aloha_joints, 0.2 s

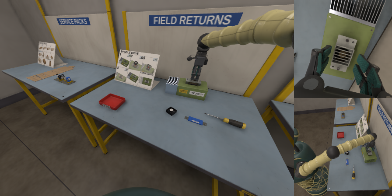R joints 130 8 31 61 -29 -76 -63, 931 -104 152, 0 0 -100, 100 -8 0, 69. Torso joints 412. Base. Camera 134 25 476, 77 24 -59, 30 -95 0
[2.264, 0.136, 0.539, 1.071, -0.501, -1.333, -1.092, 0.62, 0.412, 0.000, 0.000, 0.000]

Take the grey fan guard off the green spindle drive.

[2.254, 0.138, 0.533, 1.093, -0.504, -1.303, -1.087, 0.62, 0.412, 0.000, 0.000, 0.000]
